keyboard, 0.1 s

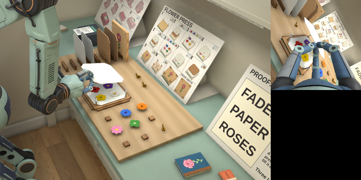R -159 700 1029, 49 19 85, 84 -35 -41, 0, tips 0 -6 147, 8 5 147, -7 4 146. Base. Camera 1632, 2 59 81, 100 -3 0

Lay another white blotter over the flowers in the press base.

> d1 f6 s3 e2 l2
